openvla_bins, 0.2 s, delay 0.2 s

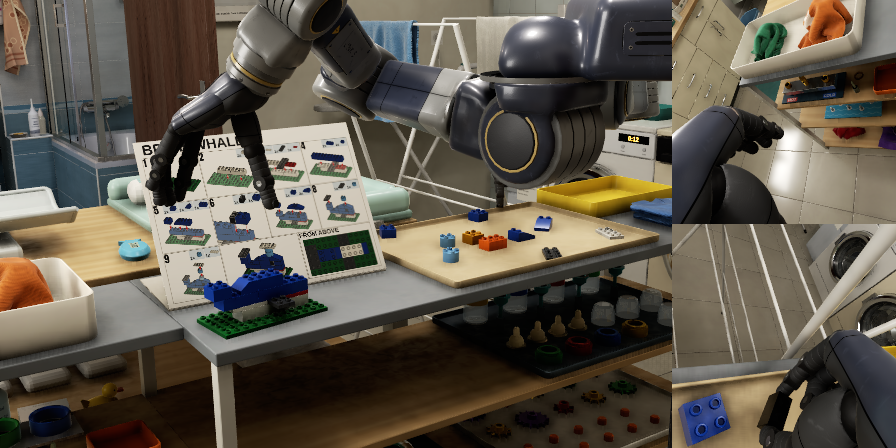R 374 -60 1929, 3 97 25, 17 -25 95, 15, tips 15 25 124, 15 66 126, 7 44 71, -10 40 62, -21 40 56. L -124 -31 913, 3 97 25, 92 7 -39, 96, tips 15 12 123, 21 -106 124, 4 -106 125, -13 -107 122, -28 -104 102. Base. Camera 487, -3 -97 -25

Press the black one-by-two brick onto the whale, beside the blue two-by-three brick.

111 132 94 128 119 125 0 128 128 128 128 128 128 128 128 127 128 128 126 128 128 127 128 128 128 128 128 128 255 128 128 128 128 128 128 128 128 128 128 128 128 128 128 128 128 128 128
